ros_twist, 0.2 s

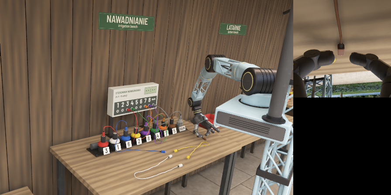R 489 -530 26, -48 14 -86, -41 -91 8, 26, tips 0 -26 158, 30 125 157, 0 23 160, -30 124 157. Camera -219 1374 868, 53 -80 -28, -82 -57 8

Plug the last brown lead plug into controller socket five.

twist: {linear: {x: -0.005, y: -0.001, z: -0.050}, angular: {x: 0.02, y: 0.04, z: 0.04}}
gripper: {position: 0.026}
thumb: {thumb_x: 0.000, thumb_y: 0.000, thumb_z: 0.000}
index: {index_x: 0.000, index_y: 0.000, index_z: 0.000}
middle: {middle_x: 0.000, middle_y: 0.000, middle_z: 0.000}
ring: {ring_x: 0.000, ring_y: 0.000, ring_z: 0.000}
